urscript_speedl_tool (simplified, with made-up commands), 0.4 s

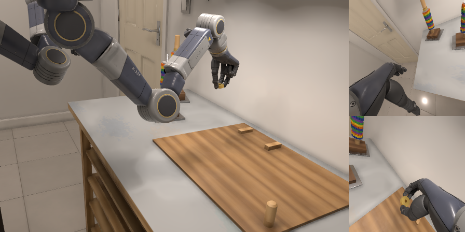R 174 300 1084, 0 100 1, 63 -1 77, 23, tips 15 28 124, 24 67 125, 6 67 124, -10 43 56, -22 41 51. L -411 261 1269, 0 100 0, -41 0 -91, 96, tips 15 12 123, 21 -106 124, 4 -106 125, -13 -107 122, -28 -104 102. Base. Camera 501, 2 37 93, 100 -5 0

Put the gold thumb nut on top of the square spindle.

right: speedl(in_tool([0.136, 0.010, -0.074, 0.01, -0.01, -0.70]), a=5)
right: rq_move(232)
right: set_thumb([0.000, 0.000, 0.000])
right: set_index([0.000, 0.000, 0.000])
right: set_middle([0.000, 0.000, 0.000])
right: set_ring([0.000, 0.000, 0.000])
right: set_little([0.000, 0.000, 0.000])
left: speedl(in_tool([0.000, 0.000, 0.000, 0.00, 0.00, 0.00]), a=5)
left: rq_move(0)
left: set_thumb([0.000, 0.000, 0.000])
left: set_index([0.000, 0.000, 0.000])
left: set_middle([0.000, 0.000, 0.000])
left: set_ring([0.000, 0.000, 0.000])
left: set_little([0.000, 0.000, 0.000])
set_base([0.000, 0.000, 0.000])
